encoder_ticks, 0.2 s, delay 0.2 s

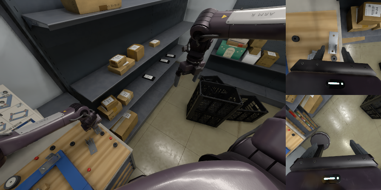R joints -27 130 23 99 -73 32 121, 469 -398 415, 0 0 -100, 0 -100 0, 110. L joints 70 30 -101 77 -56 -33 -22, 574 176 99, 35 15 -92, 42 -91 1, 56. Torso joints 922. Base. Camera 133 -30 792, 63 -23 -74, -34 -94 0
1739,3522,2305,3177,1220,2414,3430,110,2847,2384,893,2922,1409,1673,1796,56,922,0,0,2048

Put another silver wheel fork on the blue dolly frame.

1737,3523,2305,3175,1220,2415,3429,110,2844,2373,893,2907,1406,1676,1796,56,922,0,0,2048
